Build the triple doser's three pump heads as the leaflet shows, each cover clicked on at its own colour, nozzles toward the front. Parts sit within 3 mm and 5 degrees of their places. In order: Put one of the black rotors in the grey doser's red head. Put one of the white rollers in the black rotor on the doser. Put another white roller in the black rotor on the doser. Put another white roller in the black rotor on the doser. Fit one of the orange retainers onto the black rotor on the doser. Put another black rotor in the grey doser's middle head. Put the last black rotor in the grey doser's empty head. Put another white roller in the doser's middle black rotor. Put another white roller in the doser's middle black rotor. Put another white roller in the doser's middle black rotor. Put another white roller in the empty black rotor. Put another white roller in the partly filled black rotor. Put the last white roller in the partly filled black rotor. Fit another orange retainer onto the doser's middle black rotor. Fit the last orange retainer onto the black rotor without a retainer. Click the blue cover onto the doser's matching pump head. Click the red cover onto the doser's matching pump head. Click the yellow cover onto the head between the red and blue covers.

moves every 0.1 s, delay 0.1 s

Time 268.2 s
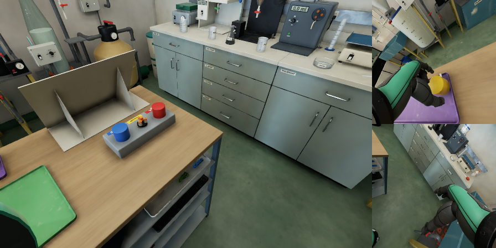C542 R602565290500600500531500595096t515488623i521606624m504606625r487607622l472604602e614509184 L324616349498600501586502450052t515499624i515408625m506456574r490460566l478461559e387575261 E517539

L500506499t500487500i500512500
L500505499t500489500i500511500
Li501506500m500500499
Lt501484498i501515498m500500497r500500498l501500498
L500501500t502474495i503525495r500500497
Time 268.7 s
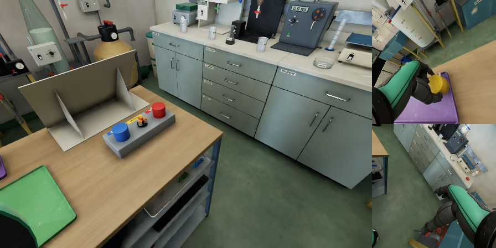C541 R602565290500600500531500595096t515488623i521606624m504606625r487607622l472604602e614509184 L324618349498600501586502450033t515486624i515420626m506456574r490460566l478461559e387575261 E517539

Lt502473494i503527494m500500497l501500497
Lt502471493i503529493m500500497r500500497
L500499500t502473494i502528494m500500497r500500497l501500498
L500495500t502475495i502526495m500500497l500500498
L502489499500501500500t502478496i502523496m500500497r500500497l500500498
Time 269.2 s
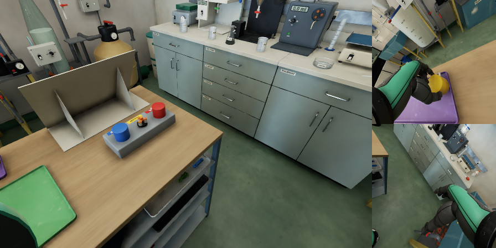C541 R602565290500600500531500595096t515488623i521606624m504606625r487607622l472604602e614509184 L324618348498600501587502450030t515484624i514421625m506456569r490460561l479461555e387575261 E517539

L510482496501503500500t502482497i503519497m500500497l500500498
L521478492500506500500t501486498i502515498m500500497r500499497l500499498
L533478488500509500500t501488498i502513498m500500497l500499498e501507475
L542479486500510499500t500489499i501512499m500500497r500499498
L547481486500511499500t500488498i501513498m500499498r500499499l500499499
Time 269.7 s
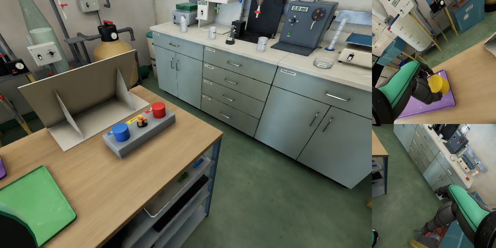C542 R602565290500600500531500595096t515488623i521606624m504606625r487607622l472604602e614508184 L335608344498600502581503441031t515485624i515421625m506456564r490460558l479460552e387577253 E517539

L549483488499511499500t501484498i502516498r500499499l500499499
L550485490499510499500t502482497i502518497r500499499
L552486492499509499500t502481497i502519497r500499499l500499499e506506484
L553487494500507499500r499499499e504504488
L553488497500506499500r499498499
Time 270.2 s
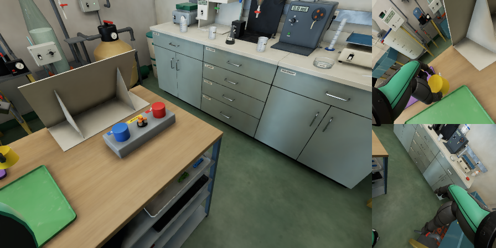C542 R602565290500600500531500595096t515488623i521606624m504606625r487607622l472604602e614508184 L362599338498600502569503428032t515485624i515421625m506455563r490458556l478458551e392582241 E517539

L553488501499506499500
L553489504499505499500
L553489507500504499500
L552490510e496496519
L552490514t501482497i501517497
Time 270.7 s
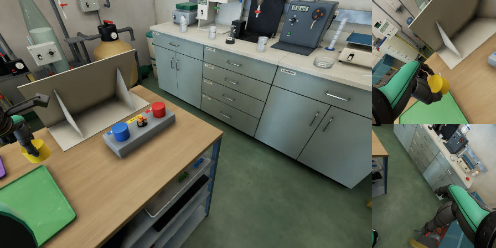C542 R602565290500600500531500595096t515488623i521606624m504606625r487607622l472604602e614508184 L391593339498600502562503422032t515485624i515421625m506455563r490457556l478458551e393584242 E517539

L551491518
L550493521
L548494524500498499500
L546494527500497499500
L544494529500496499500
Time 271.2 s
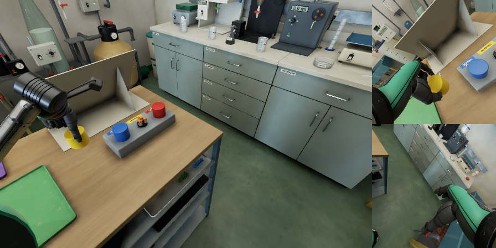C542 R602565290500600500531500595096t515488623i521606624m504606625r487607622l472604602e614509184 L418589349498600501564502423032t515485624i515421625m506455563r490457556l478458551e391580262 E517539

L542496532500494499500
L541497535501493499500t501483497
L541499537501493500500e536497545
L539501538501492500500e532486543
L536503539501491499500e533484539
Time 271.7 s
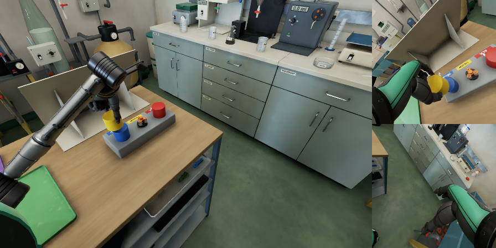C542 R602565290500600500531500595096t515488623i521606624m504606625r487607622l472604602e614509184 L441588367498600501573502432032t515485624i515421625m506455563r490457556l478458551e406577290 E517539

L532505538501490499500e539489533
L527509533501491499500
L521512526501493499500
L512514515501496500500
L505512506
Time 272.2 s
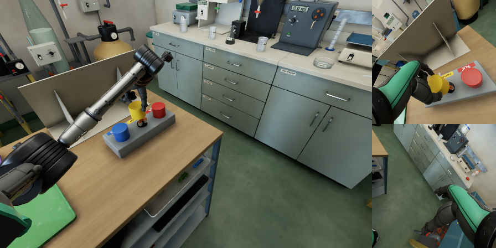C542 R602565290500600500531500595096t515488623i521606624m504606625r487607622l472604602e613508184 L455592384498600501583502444032t515485624i515421625m506455563r490457556l478458551e425571306 E517539

L501508501500500499500
hold
L500500500
hold
hold
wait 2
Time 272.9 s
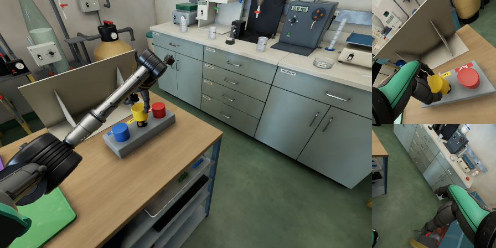C541 R602565290500600500531500595096t515488623i521606624m504606625r487607622l472604602e614509184 L456595385499600501583502445032t515485624i515421625m506455563r490457556l478458551e427572306 E517539

L500500499
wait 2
L499499500
L498500501500499500500
L499504501
L500508500
L500513499
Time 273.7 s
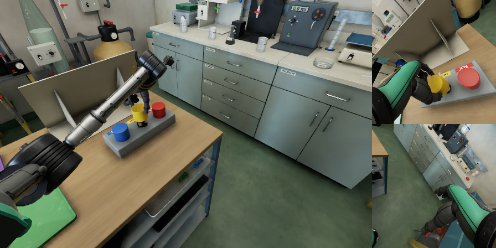C541 R602565290500600500531500595096t515488623i521606624m504606625r487607622l472604602e614509184 L456596386499600501584501446032t515485624i515421625m506455563r490457556l478458551e427572306 E517539

L500516500
L500516500
L500514500
L500511499
L500507499
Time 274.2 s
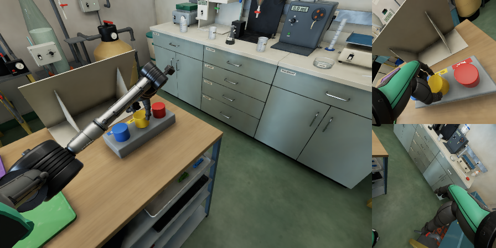C542 R602565290500600500531500595096t515488623i521606624m504606625r487607622l472604602e614509184 L456604386499600501584501446032t515485624i515421625m506455563r490457556l478458551e428575304 E517539

L500505500
L500504500
hold
Lt501482497i503519497
Lt501481497i503521497
hold
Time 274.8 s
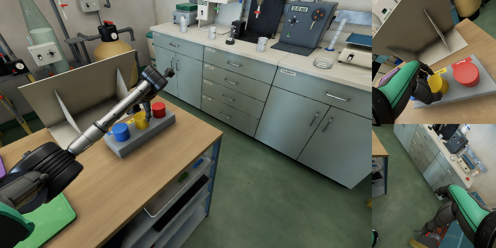C541 R602565290500600500531500595096t515488623i521606624m504606625r487607622l472604602e614509184 L456606386499600501584502446031t515484624i515421625m506455563r490457556l478458551e428575304 E517539

hold
L500499500
L500497500
L500497500
L501497500
Lt500482497i501519497
hold
Lt500487498i501513498
L500498500t500496500i501505500
L500499499t501501500i501500500
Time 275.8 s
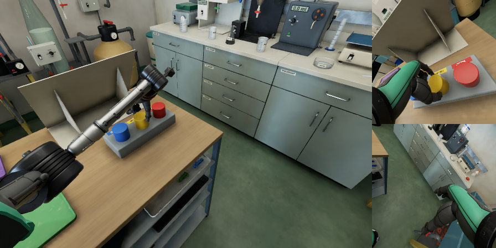C542 R602565290500600500531500595096t515488623i521606624m504606625r487607622l472604602e614509184 L456605385499600501584501446032t514484624i515420625m506455563r490457556l478458551e428575303 E517539

Lt501501500i501499500
Lt500502500i500498500
L500499500t500502500i500498500
L500497500t500507500i500495500m500501502r500501501l500501501
L500494500t500511500i500490500m500501505r500501502
L499489499t500511500m500502507r500502506l501502505
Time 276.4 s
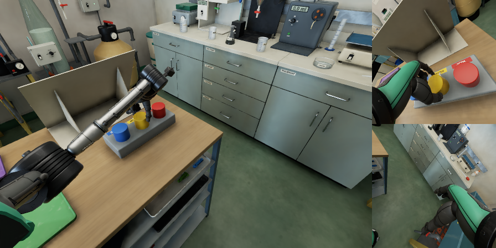C541 R602565290500600500531500595096t515488623i521606624m504606625r487607622l472604602e614509184 L456605386499600501584501446037t515488624i515416626m506455563r490457556l478458551e427575304 E517539

L496483497t500507500m500501507r500501504l501501504
L492477493500501500500m500500506r500501507l501501506
L485471488500503500500r500501505e479492498
L478467484500504500500m500500503l501501504e471489496
L474465482499504499500l500500502e459476495
